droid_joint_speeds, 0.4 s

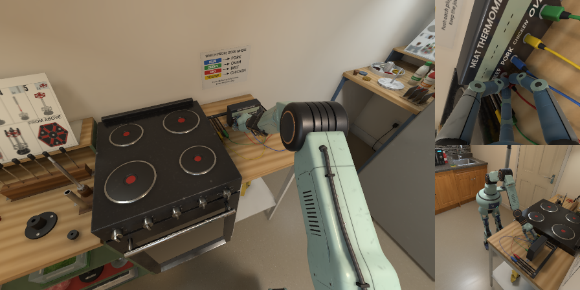R joints 3 52 77 121 18 46, 779 28 50, 78 23 -58, -55 -17 -82, 5, tips 0 -5 144, 12 4 147, -13 5 146. Torso joints 278. Base. Camera 51 203 668, 68 -6 -73, -9 -100 0

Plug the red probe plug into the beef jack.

[0.01, -0.06, 0.13, 0.16, 0.05, -0.17, 0.84, 0.000, -0.027, 0.004, 0.013, 0.011, 0.001, -0.010, 0.010, 0.001, 0.000, 0.000, 0.000, 0.000]
